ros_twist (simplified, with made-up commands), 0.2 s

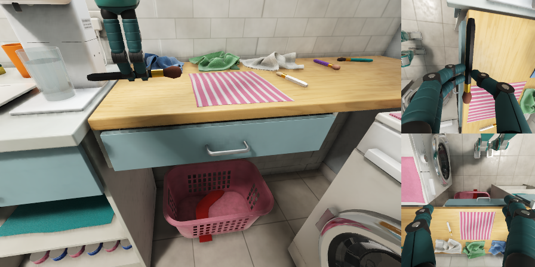R 355 -259 1167, 0 0 -100, 0 100 0, 126, tips 0 -75 146, 12 74 147, -12 74 147. L 524 33 983, 21 -1 -98, 98 -4 21, 9, tips 0 13 145, 12 -12 147, -12 -13 147. Base. Head -11 35. Camera 194 -17 1061, 80 -16 -57, -19 -98 0

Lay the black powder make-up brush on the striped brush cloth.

right_twist: {linear: {x: 0.000, y: 0.000, z: 0.000}, angular: {x: 0.00, y: 0.00, z: 0.00}}
right_gripper: {position: 0.126}
right_thumb: {thumb_x: 0.000, thumb_y: 0.000, thumb_z: 0.000}
right_index: {index_x: 0.000, index_y: 0.000, index_z: 0.000}
right_middle: {middle_x: 0.000, middle_y: 0.000, middle_z: 0.000}
left_twist: {linear: {x: -0.014, y: -0.003, z: 0.005}, angular: {x: 0.00, y: -0.03, z: -0.01}}
left_gripper: {position: 0.000}
left_thumb: {thumb_x: 0.000, thumb_y: 0.000, thumb_z: 0.000}
left_index: {index_x: 0.000, index_y: 0.000, index_z: 0.000}
left_middle: {middle_x: 0.000, middle_y: 0.000, middle_z: 0.000}
cmd_vel: {linear: {x: 0.000, y: 0.000}, angular: {z: 0.00}}
head: {pan: 0.00, tilt: 0.00}
